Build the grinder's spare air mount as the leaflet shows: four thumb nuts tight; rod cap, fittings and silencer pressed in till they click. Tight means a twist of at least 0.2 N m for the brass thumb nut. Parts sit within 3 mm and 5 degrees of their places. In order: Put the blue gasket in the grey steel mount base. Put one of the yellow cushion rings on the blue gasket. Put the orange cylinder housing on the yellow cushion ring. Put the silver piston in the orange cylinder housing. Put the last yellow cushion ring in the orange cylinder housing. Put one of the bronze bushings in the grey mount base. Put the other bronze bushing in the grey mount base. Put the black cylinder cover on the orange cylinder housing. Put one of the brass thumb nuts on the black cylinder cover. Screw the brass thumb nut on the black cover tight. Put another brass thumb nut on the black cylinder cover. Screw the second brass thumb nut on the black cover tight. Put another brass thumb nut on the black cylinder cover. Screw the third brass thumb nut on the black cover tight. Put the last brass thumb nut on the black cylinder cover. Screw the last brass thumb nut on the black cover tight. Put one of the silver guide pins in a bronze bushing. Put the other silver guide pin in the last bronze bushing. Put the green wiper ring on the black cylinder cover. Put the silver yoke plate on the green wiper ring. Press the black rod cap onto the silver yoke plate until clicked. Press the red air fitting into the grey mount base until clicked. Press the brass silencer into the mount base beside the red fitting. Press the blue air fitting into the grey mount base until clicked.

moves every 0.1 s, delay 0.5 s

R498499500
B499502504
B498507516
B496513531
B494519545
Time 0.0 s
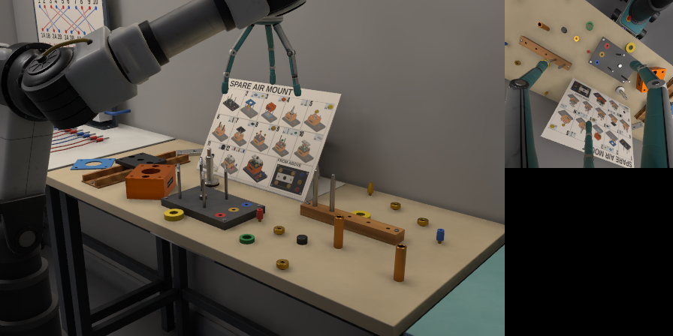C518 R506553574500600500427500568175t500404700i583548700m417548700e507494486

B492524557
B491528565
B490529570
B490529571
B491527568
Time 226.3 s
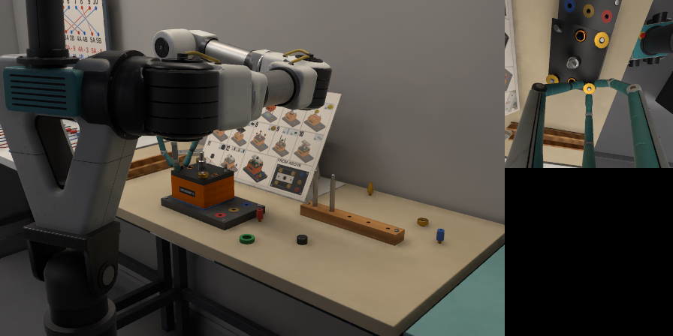C518 R452602584499600500425499434024t500482698i517510700m484509699e524543533

R499499500500428500500t500498501
R498499500500427500500
R498499500500427500500t500498501
R499499499500427500500
R499499499500428500500t500499500
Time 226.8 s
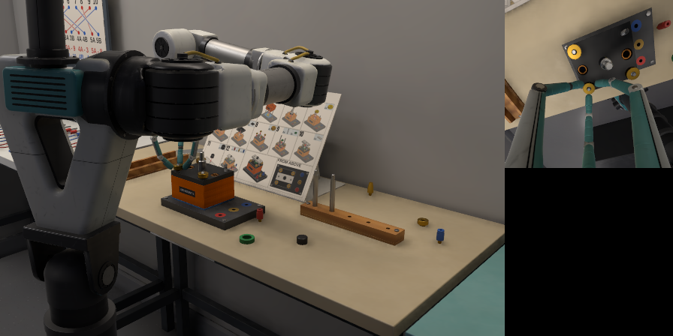C518 R452602584500600500514500401028t500482698i518511699m482510699e524541533

R499499499500428500500t500499500
R499499500500428500500
R499499500500427500500
R499499500500427500500
R498500499500427500500
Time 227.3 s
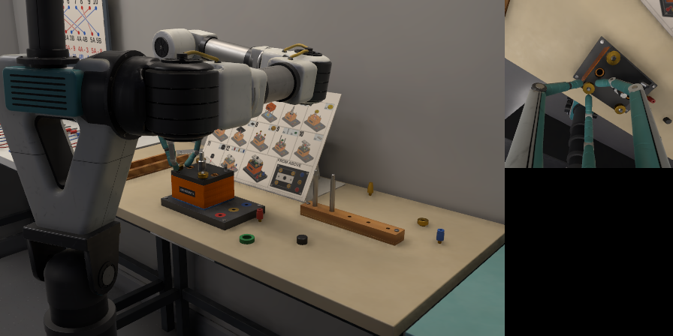C518 R452602584500600500590500457030t500479699i519511700m481510699e524540534

R498501499500428500500
R499502499500428500500m500501501
R499502499500428500500
R499502500500431500500t500502500i497498500m501500500
R499501500500447500500t500507501i496497500m505497500
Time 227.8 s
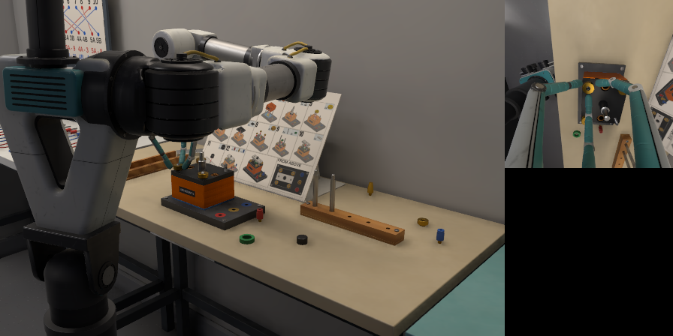C518 R452602584500600500586500552030t500479699i519511700m481510699e524539534

R499500500500467500500t500509501i495497500
R499499499500484500500t500505500i495498500m504498500
Ri499499500m501499500
R499500500t500510496i490493496m511494496
Rt500518493i481487491m520488491
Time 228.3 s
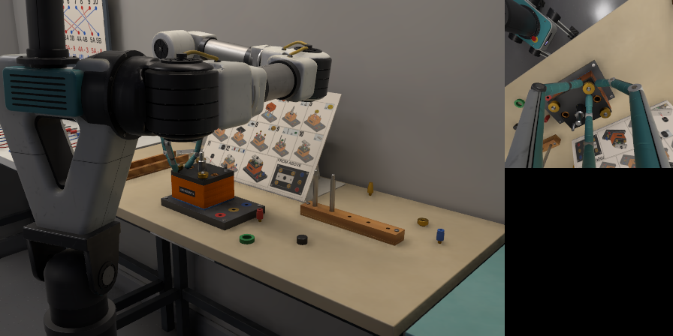C518 R452603584500600500509500600025t500481699i516509700m483510699e524539534

Rt500523491i474483488m527485488
Rm525485488
R499499500500504500500
R499499500500522500500i476483488m524485489
R499499500500543500500
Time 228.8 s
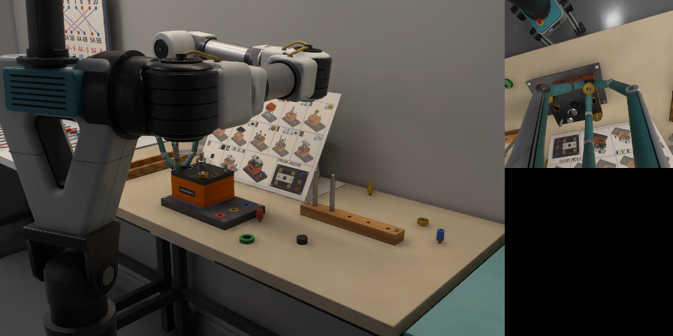C518 R452603584500600500495500600019t500485700i513509699m487508699e525539533

R499499500500560500500
R498499500500569500500m522483489
R498499500500572500500
R498499500500573499500
R499499500500573499500
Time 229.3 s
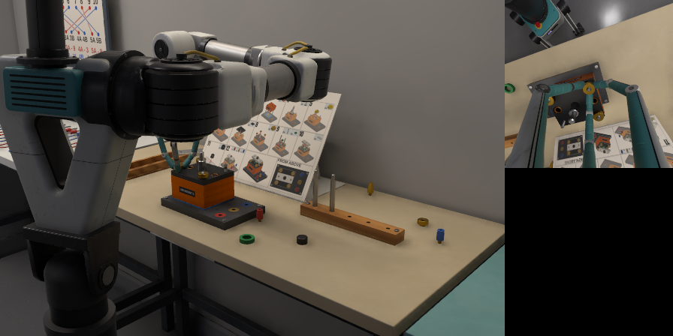C518 R452603584500600500514500599018t500485699i514508699m488509699e525539533

R499499500500574499500
R499499500501574500500
R499499500501574500500
R499499500500573500500
R499499500500573500500m523482489
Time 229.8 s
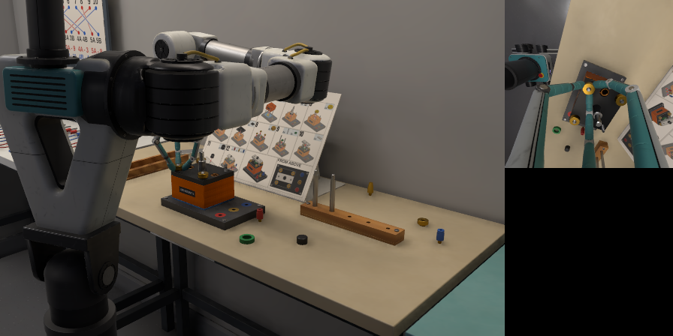C518 R452603584500600499589500546018t500485699i513508699m488508699e524540534

R499499500500574499500
R499499500500574499500
R499499500500574499500
R499499500500573500500
R499499500500573500500
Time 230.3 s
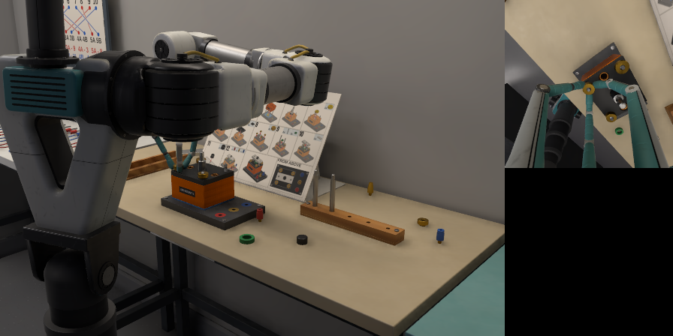C518 R452604584499600500586500450018t500485699i513508699m487508699e525541533

R499499500500573500500
R499499500500574500500
R499499500500574499500
R499499500500574499500i476482488m523481488e499508500
R499499500500574500500
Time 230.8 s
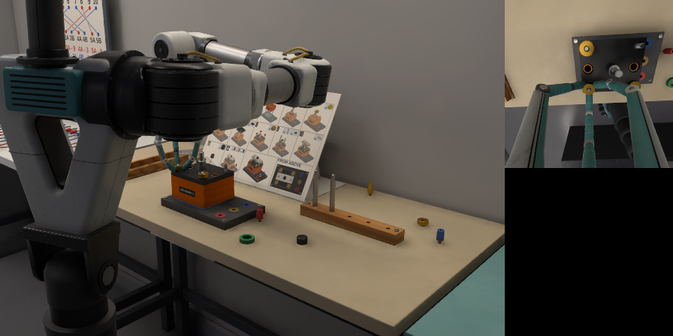C518 R452604584500600500504500400018t500485699i513508699m487508699e524542533

R499499500500574500500
R500499500500573500500
R499499500500573500500
R499499499500569500500t500516495i482487492m517485492
R499499499500550500500t500506498i493495498m506495498
